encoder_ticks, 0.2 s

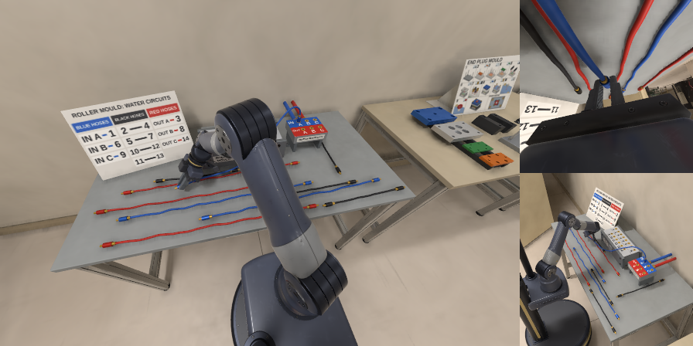R joints -26 49 75 50 60 73, 485 370 846, -18 64 -74, -96 -27 0, 15. Torso joints 404. Base. Head -11 50. Camera 16 139 1425, 62 -13 -77, -20 -98 0
1753,2600,2899,2614,2725,2878,15,404,0,0,2048,1918,2622

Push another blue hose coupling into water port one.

1731,2571,2830,2491,2800,2962,0,404,0,0,2048,1918,2622
